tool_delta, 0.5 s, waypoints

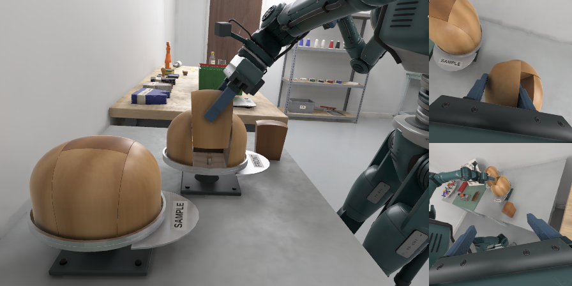R 325 -48 1010, -48 56 -67, -61 34 72, 110. L 2 139 574, -58 81 -3, -6 0 100, 54. Base. Camera 326, 2 34 94, 100 -7 0

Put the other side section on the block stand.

R500500500 L476500531500500500490 B500500500
